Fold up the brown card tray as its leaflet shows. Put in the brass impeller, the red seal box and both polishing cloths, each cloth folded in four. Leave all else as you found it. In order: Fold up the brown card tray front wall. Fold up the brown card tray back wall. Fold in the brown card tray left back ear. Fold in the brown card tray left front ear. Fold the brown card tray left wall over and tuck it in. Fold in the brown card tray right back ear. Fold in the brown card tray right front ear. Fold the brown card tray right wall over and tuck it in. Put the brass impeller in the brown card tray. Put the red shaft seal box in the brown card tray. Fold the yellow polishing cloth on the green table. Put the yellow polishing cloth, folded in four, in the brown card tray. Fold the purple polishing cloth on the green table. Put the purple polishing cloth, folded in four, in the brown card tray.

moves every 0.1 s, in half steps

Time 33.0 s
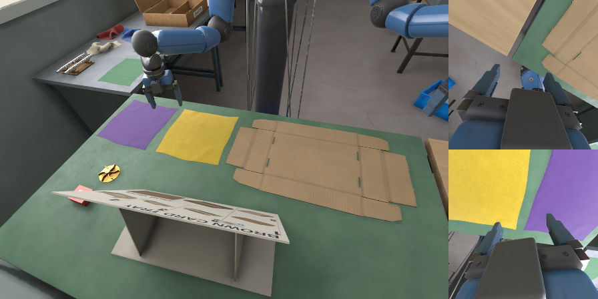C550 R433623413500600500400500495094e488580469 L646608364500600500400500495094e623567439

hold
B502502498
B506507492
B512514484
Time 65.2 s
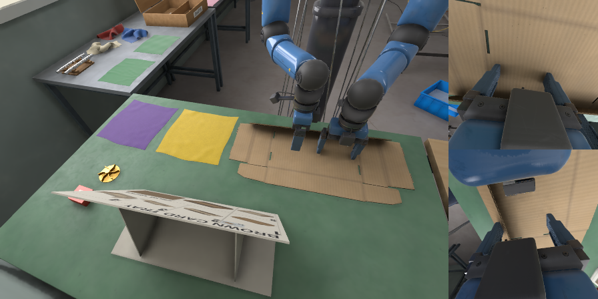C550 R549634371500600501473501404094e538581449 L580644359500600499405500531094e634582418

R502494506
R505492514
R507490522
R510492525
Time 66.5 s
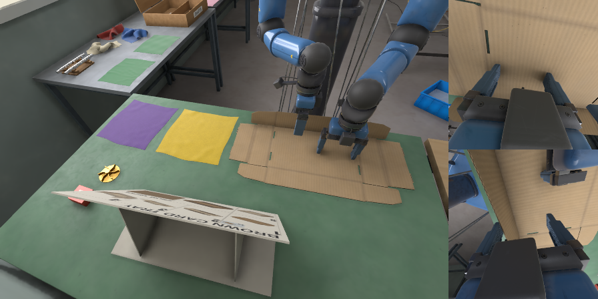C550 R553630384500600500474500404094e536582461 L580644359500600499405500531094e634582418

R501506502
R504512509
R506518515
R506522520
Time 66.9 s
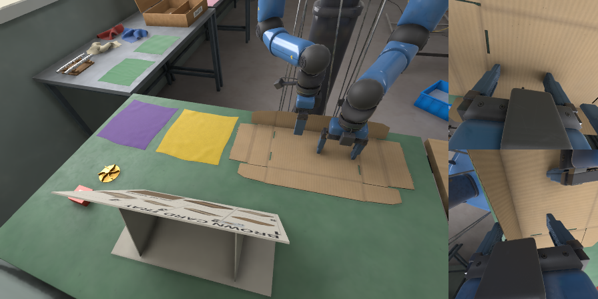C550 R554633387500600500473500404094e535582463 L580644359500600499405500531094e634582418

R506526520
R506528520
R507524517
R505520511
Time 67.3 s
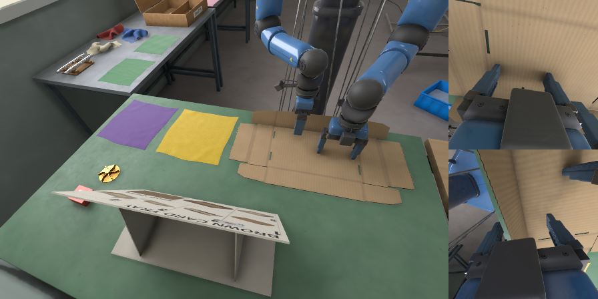C550 R556638392500600500474500404094e533581467 L580644359500600499405500531094e634582418

R502514506
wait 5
R499500496
hold
hold
hold
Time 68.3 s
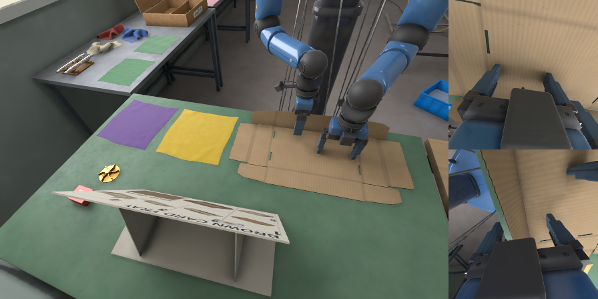C550 R556639392500600500473500404094e533581468 L580644359500600499405500531094e634582418

R495490489
R493478478
R490472468
R488474465
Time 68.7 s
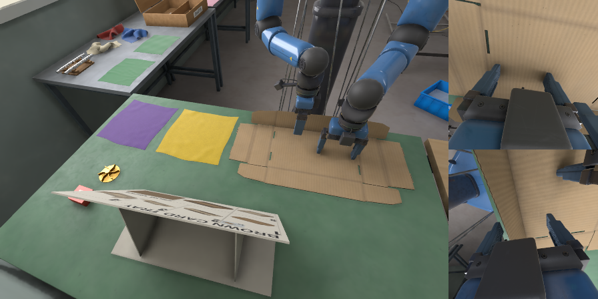C550 R555635389500600500473500404094e534581465 L580644359500600499405500531094e634582418

R486478461
R486484458
R484492455
R484496455
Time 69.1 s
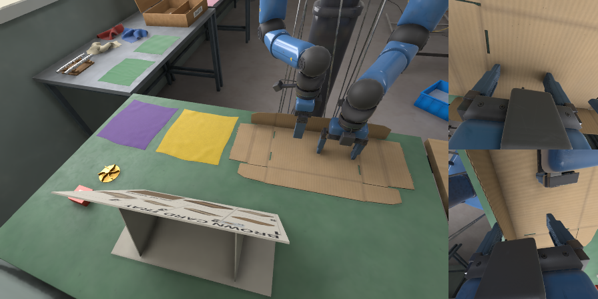C550 R552631380500600500474500404094e536582458 L580644359500600499405500531094e634582418

R485504457
R486510458
R487516463
R488522467
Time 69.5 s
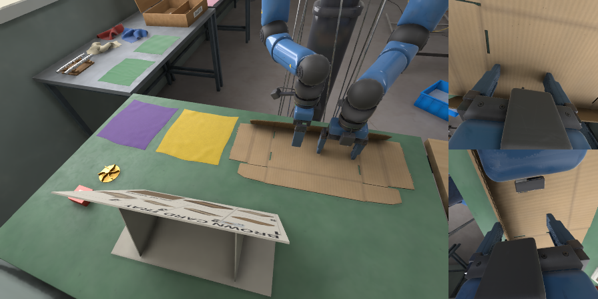C550 R550633373500600501473501404094e537582451 L580644359500600499405500531094e634582418

R490524471
R492526477
R493528478
R491532480
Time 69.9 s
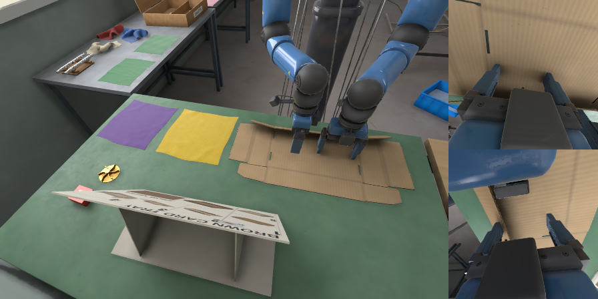C550 R549636370501600503474503404094e538581446 L580644359499600498405500531094e634581418

R492532481 L507538507
R493530483
R493528483
hold
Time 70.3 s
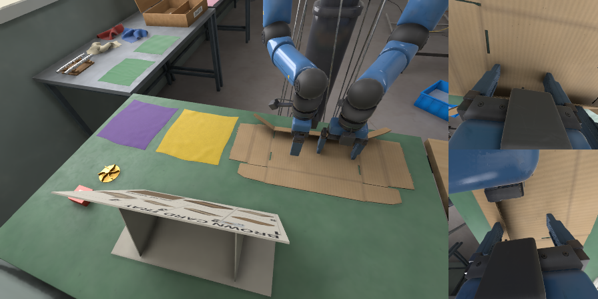C550 R548638369501600505474505404094e538581444 L580644359499600498405500531094e634581418

hold
hold
hold
hold
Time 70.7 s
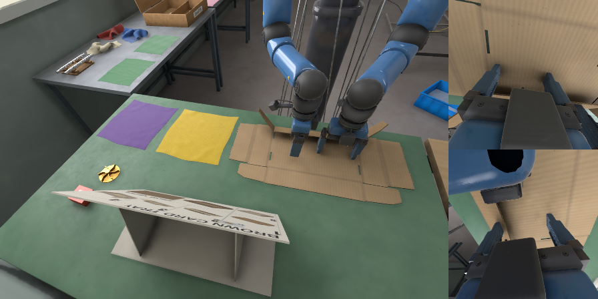C550 R548638368501600504474504404094e538581444 L580644359499600499405500531094e634582418

hold
hold
L507538507
hold
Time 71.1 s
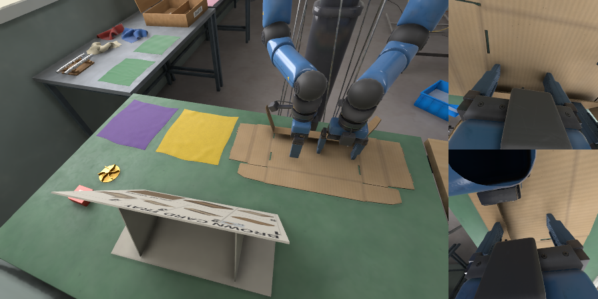C550 R548639368501600503474503404094e538581445 L580644359499600499405500531094e634582418

R496508493
R498500497
R499490503
R502480511
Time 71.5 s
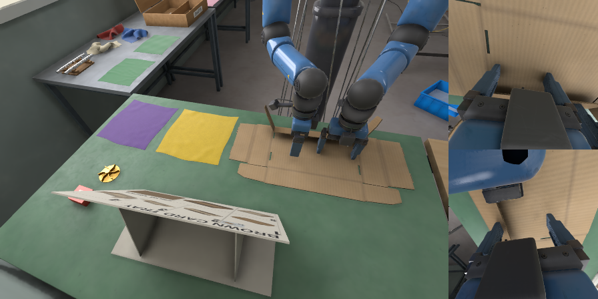C550 R548638369500600501473501404094e538581446 L580644359500600499405500531094e634582418

R505474518
R508476526
R511480531
R515488536
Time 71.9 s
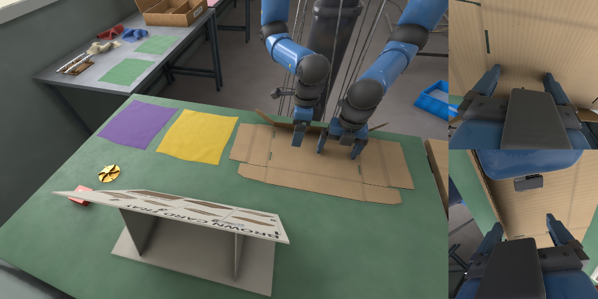C550 R550632375500600500473500404094e537582452 L580644359500600499405500531094e634582418

R513494537
R512498535
R511500531
R510500525
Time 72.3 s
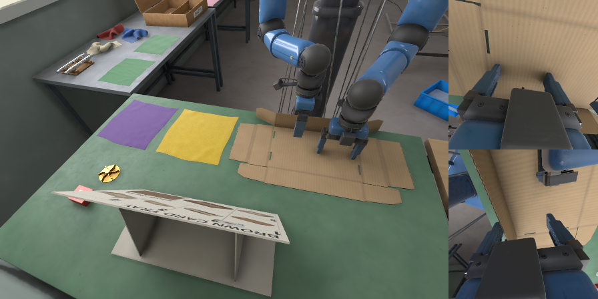C550 R553630383500600500473500404094e536582460 L580644359500600499405500531094e634582418

R507502517
R503502508
hold
hold
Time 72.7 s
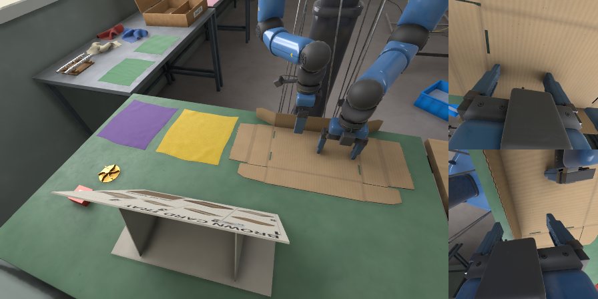C550 R554630386500600500473500404094e535582462 L580644359500600499405500531094e634582418

R499502496500500500496
R500506500498500501500
R502512506497500502500
R505520514492500503496
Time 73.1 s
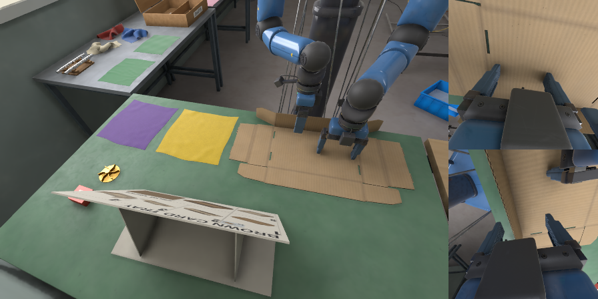C550 R554632387499600497474497404087e535581464 L580644359500600499405500531094e634582418

R507528517489500502496
R506536513491500501496
R503540508494500502496
R502534503495500503496
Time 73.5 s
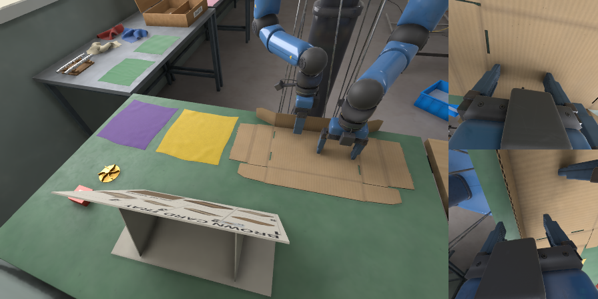C550 R555640391497600491474491404079e532581471 L580644359500600499405500531094e634582418

R500524500497500502496
R501512497497500499496
R501504497500500500496
R499502496502500499496
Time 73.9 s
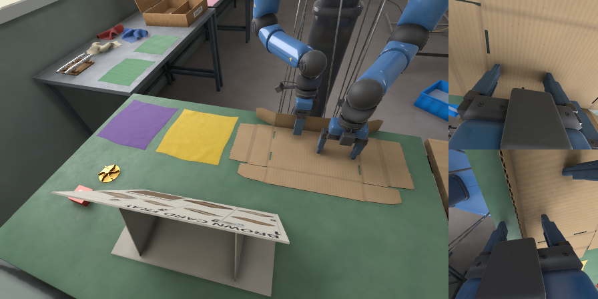C550 R555641391496599489474489404071e531580472 L580644359500600499405500531094e634582418

R498502497502500499496
R498502497500500500496
R501502497500500500496
R501500497500500500496
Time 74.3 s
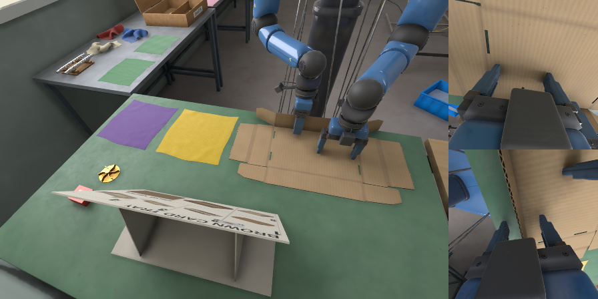C550 R555642391496599489473489404063e531580472 L580644359500600499405500531094e634582418

R499500496500500500496
R499502496500500500496
R499502496502500499496
R498502497502500499496
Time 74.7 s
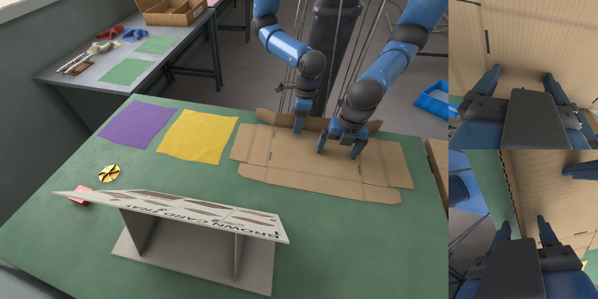C550 R555641391497599489473489404055e531580472 L580644359500600499405500531094e634582418

R498502497500500500496
R501502497501500502496
R501500497501500502496
R499500496500500500496
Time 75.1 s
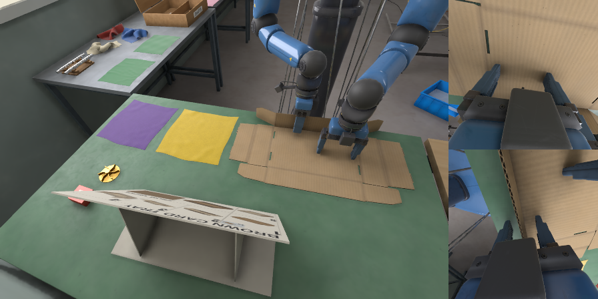C550 R555641391496599489474489404047e531580472 L580644359500600499405500531094e634582418

R499502496500500500496
R499502496502500499496
R499502496502500499496
R498502497500500500496
